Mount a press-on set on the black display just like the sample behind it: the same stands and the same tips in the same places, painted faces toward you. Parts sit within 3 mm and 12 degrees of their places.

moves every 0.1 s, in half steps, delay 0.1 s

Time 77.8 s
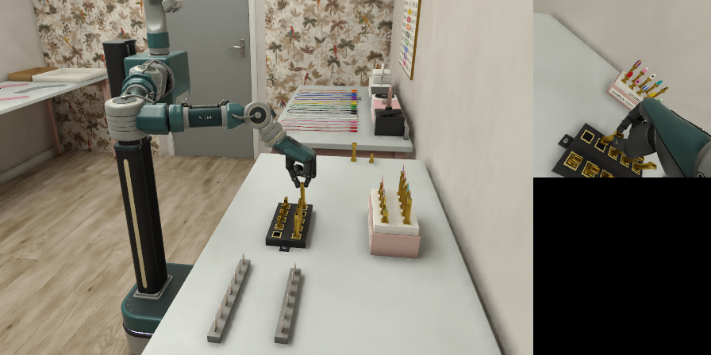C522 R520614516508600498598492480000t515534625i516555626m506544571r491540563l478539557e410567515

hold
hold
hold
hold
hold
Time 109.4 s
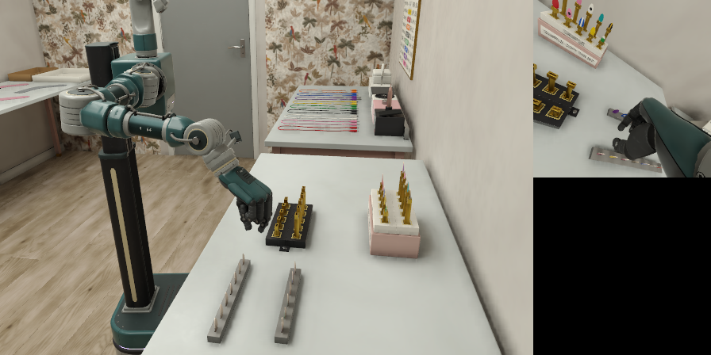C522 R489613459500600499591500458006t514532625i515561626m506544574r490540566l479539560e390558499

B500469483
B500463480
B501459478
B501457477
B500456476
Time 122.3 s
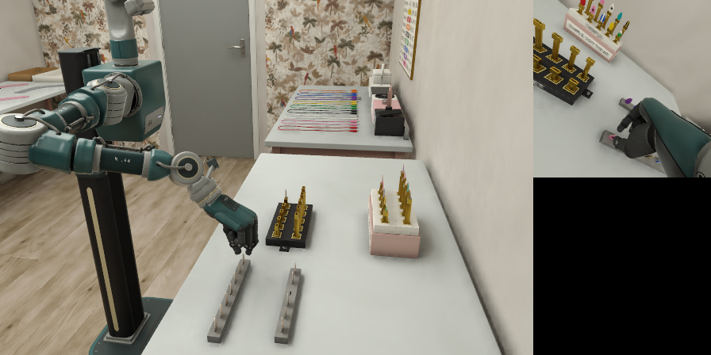C522 R482629459506600498596494472000t515536625i516557626m506544574r490540566l479539559e377562452

R498514504t500505500
R498508504t500501499i500497499
Rt500503499i500496499m500500499r500500499l500500499
R498502501m500500498r500500498l500500498
Rt501503499
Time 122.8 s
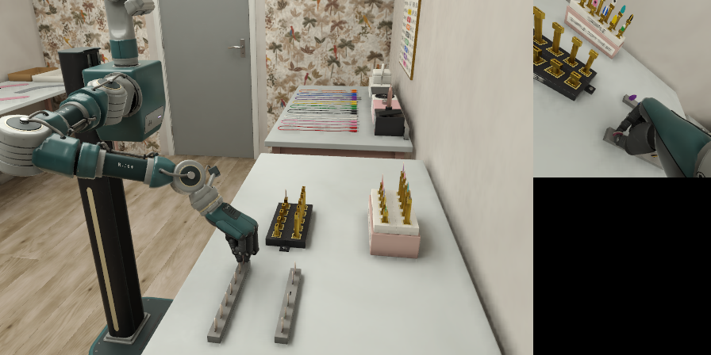C522 R483633459505600498596495472000t514538625i516553626m506544574r490540566l479539559e378562451

Rm500500498r500500498
R498496504
R503480513
R511462530
R526458564
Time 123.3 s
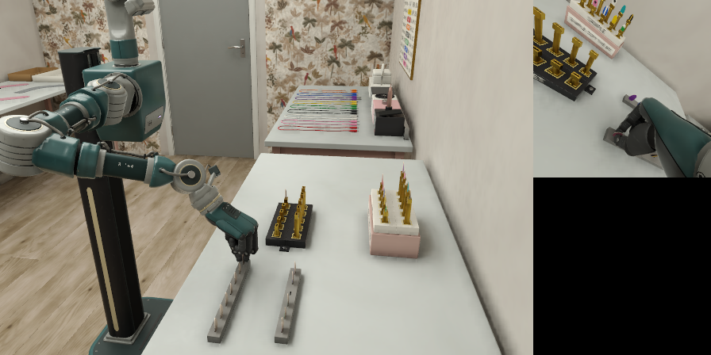C522 R483632459505600498596495472000t515538625i516552626m506544571r490540563l479539557e378562451

R538466595
R550470612e579520495
R551470616e590516499
R549470617e600512506
R546472617
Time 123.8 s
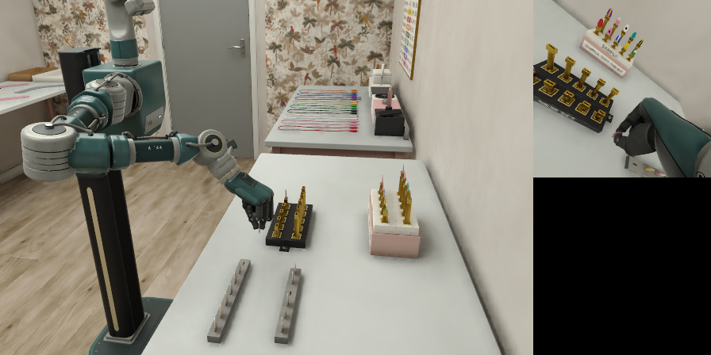C522 R493623482505600498596495472000t515538625i516552626m506544571r490540563l479539557e394566451

R548470616
R548474613
R541486601
R531502583
R518516550
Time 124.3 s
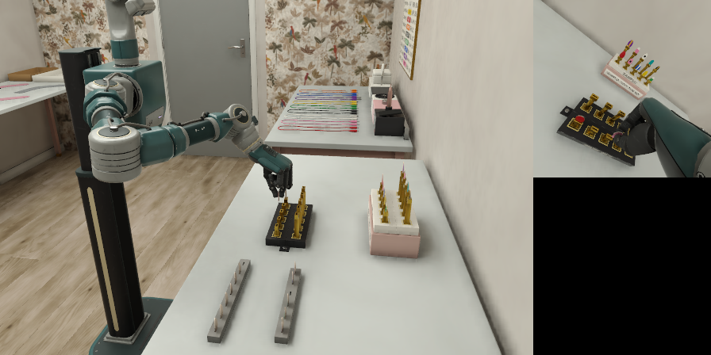C522 R505617511504600498596495472000t515538625i516552626m506544571r490540563l479539557e423570458

R508526522e519508510
R501518507
R498506504
hold
hold
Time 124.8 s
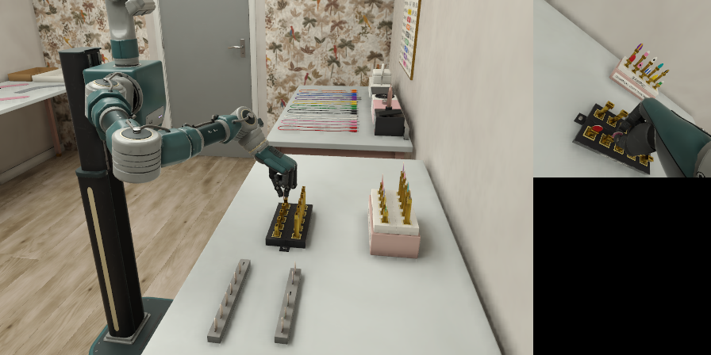C522 R508621518504600498596495472000t515538625i516552626m506544571r490540563l479539557e429572461

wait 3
R498502501500500497500
R497506500504500492500
R496510501505502491500
R496508501
R498506501502500499500
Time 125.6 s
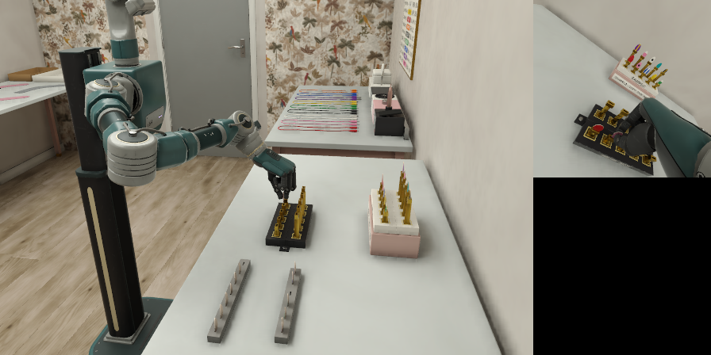C522 R508622518509600501595491471000t515538625i516552626m506544571r490540563l479539557e427573460

R500506503
R500508503
R498506501
R498506501
hold
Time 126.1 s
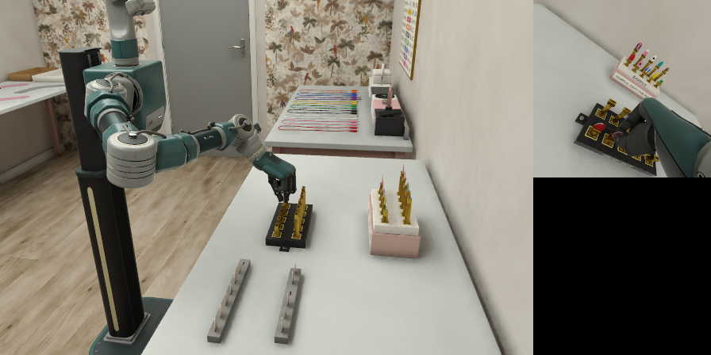C522 R508624518509600501595492472000t515538625i516552626m506544571r490540563l479539557e427574460

hold
hold
Rt501502499i500498499l500500499
R497496503t500501500i500499500l500500499
Rt500499500i500501500l500500501
R498494501t500498500i500502500l500500501
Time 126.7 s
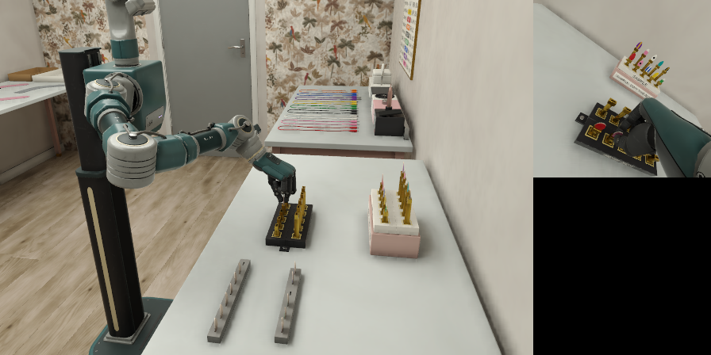C522 R508625518509600501595492472000t515538624i516553626m506544571r490540563l479539557e427574460

Rt500498500i500502500
R498492501t500497500i499503500
R494480489t500494500i499508500m500500501r500500501
R489466470t500496500m500500502r500500502l500500501
R474474433t500498500i499505500
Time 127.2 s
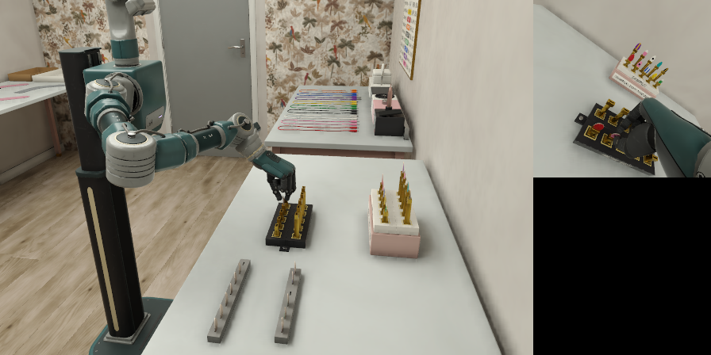C522 R508622517509600501595492472001t514534625i516556626m506544571r490540563l478539558e426573459

R462490399498500501500m500500502r500500502l500500502
R454502380
R456504376498500501500l501500501
R456504376
R456502376498500501500
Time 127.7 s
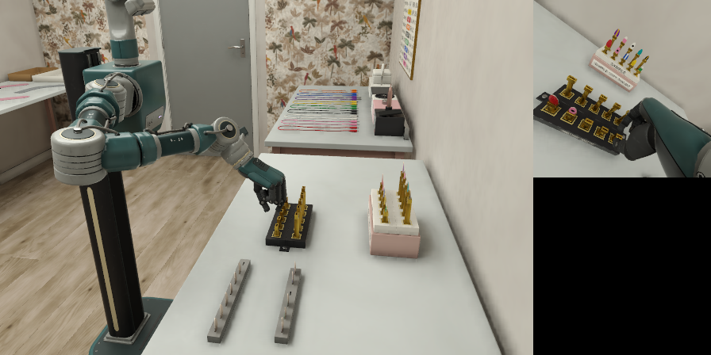C522 R499620491508600500596492471006t514532625i515561626m506544574r490540566l478539560e401568452

R453502376498500501500
R455502374498500501500
R455504374497500503500
R455504374
R455502374498500501500
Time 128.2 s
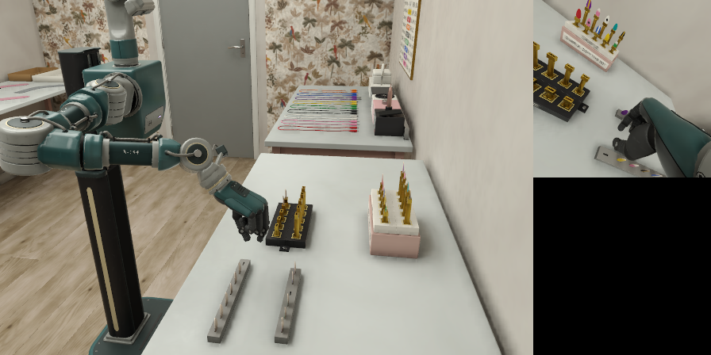C522 R487621457507600499596493472006t514532625i515561626m506544574r490540566l479539560e379562451

R456502379498500501500
R460504393498500501500e480498504
R467508411498500501500e490504500
R477518444
R489524473
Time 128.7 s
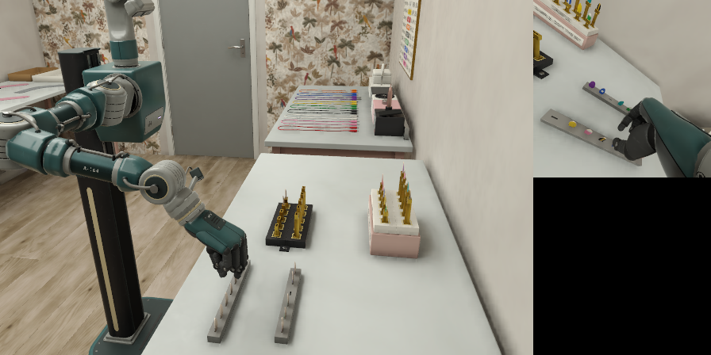C522 R477623427506600499596494472006t514532625i515561626m506544574r490540566l479539560e372560453

R495518494498500501500
hold
hold
hold
hold
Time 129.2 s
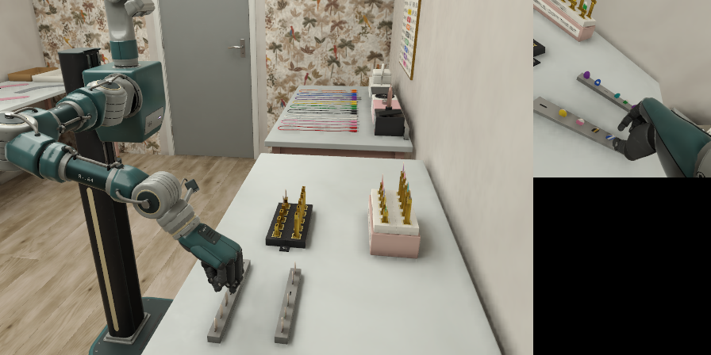C522 R475626423505600499596494472006t514532625i515561626m506544574r490540566l479539560e372560453

R499512506498500501500t501506500i501494500
R501524507
R499528506500500503500t500506500i501493500
R497520503t500505500i501493500
R497512503t500505500
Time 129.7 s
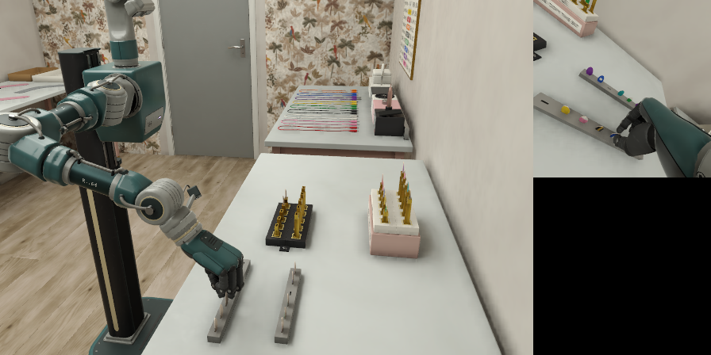C522 R475631424504600498596496472000t515538625i516555626m506544574r490540566l479539560e374561452

R498506504t500502499
Rt500503498i500496498m500499499r500500499l500500499
Ri500497499m500499498r500500498l500500498
Rt501504499i500498499m500500497r500500497
Rl500500498
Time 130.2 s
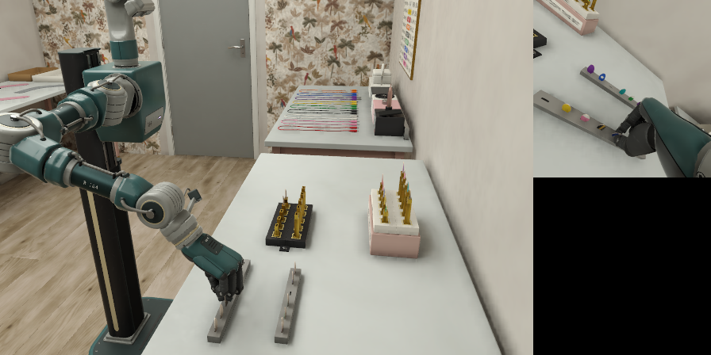C522 R476632424504600498596496472000t514538624i517551625m506543572r490540564l479539558e374561452

R498494504
R499472506
R503446513
R512422540
R524418571
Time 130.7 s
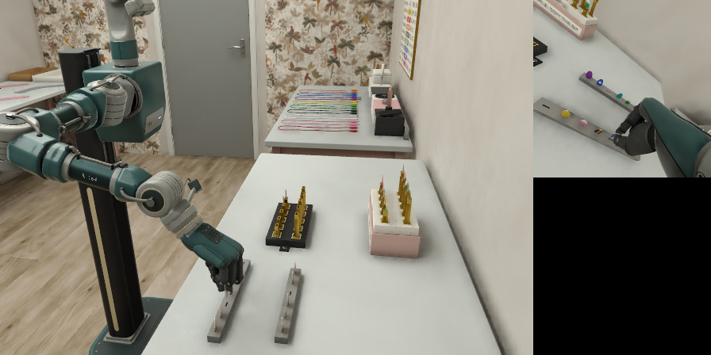C522 R476625425504600498596496472000t515537625i517551625m506544571r490540563l479539557e373560452

R537436599
R545462616
R547480624
R545490626
R544500627e559512491
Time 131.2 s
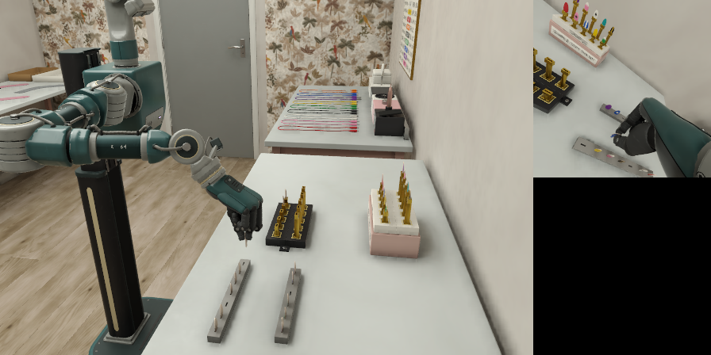C522 R486613453504600498596496472000t515537625i517551625m506544571r490540563l479539557e377561452

R544506627
R544508627e583514497
R544510627500498500500e589516502
R544508624e598518510
R543510622e601522516
